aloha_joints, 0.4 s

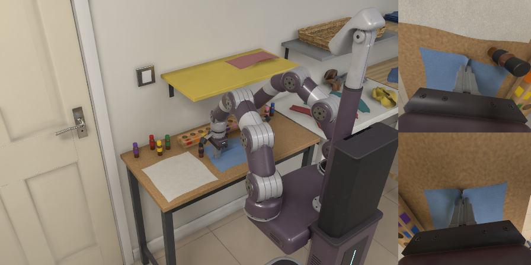R joints -11 29 21 90 -1 35 -76, 493 -110 20, 7 0 -100, -100 4 -7, 2. L joints -15 28 28 80 -2 39 -76, 500 71 20, 7 0 -100, 100 -4 7, 2. Torso joints 575. Base. Camera -604 866 1027, 71 -45 -54, -55 -84 -2
[-0.270, 0.492, 0.492, 1.401, -0.028, 0.685, -1.320, 0.02, -0.188, 0.510, 0.373, 1.569, -0.023, 0.614, -1.320, 0.02, 0.575, 0.000, 0.000, 0.000]

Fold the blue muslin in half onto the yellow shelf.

[-0.291, 0.348, 0.539, 1.516, -0.100, 0.549, -1.228, 0.02, -0.202, 0.366, 0.414, 1.693, -0.094, 0.460, -1.255, 0.01, 0.575, 0.000, 0.000, 0.000]
